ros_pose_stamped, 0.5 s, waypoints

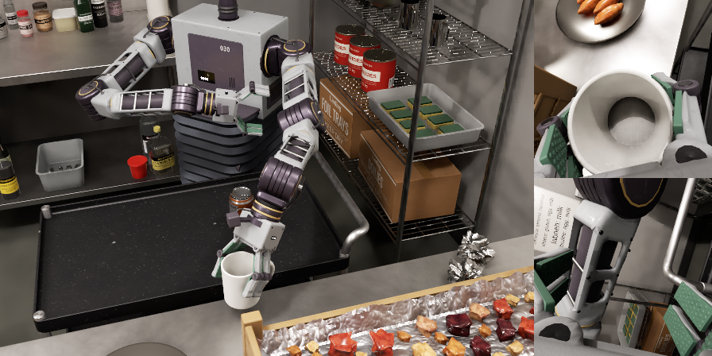R 297 291 177, -52 83 -19, 10 -16 -98, 112. L 852 537 95, 57 -14 -81, -24 -97 0, 76. Camera 1596 1050 951, -72 -42 -55, -49 87 -2
right_pose: {position: {x: 0.2966, y: 0.2909, z: 0.1766}, orientation: {x: -0.739, y: -0.215, z: 0.175, w: 0.613}}
right_gripper: {position: 0.1119}
left_pose: {position: {x: 0.8518, y: 0.5375, z: 0.0954}, orientation: {x: 0.945, y: -0.115, z: 0.304, w: 0.037}}
left_gripper: {position: 0.0760}

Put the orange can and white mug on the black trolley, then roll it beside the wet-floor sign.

right_pose: {position: {x: 0.2960, y: 0.2909, z: 0.1768}, orientation: {x: -0.740, y: -0.215, z: 0.175, w: 0.613}}
left_pose: {position: {x: 0.8084, y: 0.5305, z: 0.1986}, orientation: {x: 0.948, y: -0.084, z: 0.305, w: 0.026}}
left_gripper: {position: 0.0672}
